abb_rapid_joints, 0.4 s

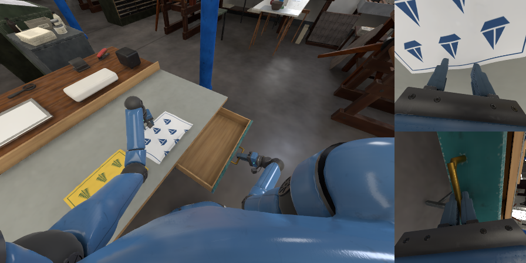R joints 56 1 78 59 -94 -15, 412 -362 720, 61 62 -50, 35 35 87, 11. L joints -3 33 83 -1 -104 22, 655 188 890, 20 0 -98, -33 94 -7, 46. Torso joints 627. Base. Head -11 55. Camera 103 -13 1542, 56 -11 -82, -20 -98 0
T_ROB_R: MoveAbsJ [55.6,0.7,78.3,58.5,-94.0,-14.8], vmax, fine, tool0;
T_ROB_R: g_MoveTo 10.6;
T_ROB_L: MoveAbsJ [-3.0,32.7,83.0,-0.7,-103.9,22.4], vmax, fine, tool0;
T_ROB_L: g_MoveTo 46.0;
Set_torso [627.0];
Set_base [0.0,0.0,0.0];
Set_head [-11.3,55.1];

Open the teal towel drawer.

T_ROB_R: MoveAbsJ [58.3,1.2,78.3,57.9,-96.3,-16.0], vmax, fine, tool0;
T_ROB_R: g_MoveTo 0.0;
T_ROB_L: MoveAbsJ [-3.1,32.4,83.5,-0.7,-104.1,22.4], vmax, fine, tool0;
Set_base [0.1,0.1,0.0];
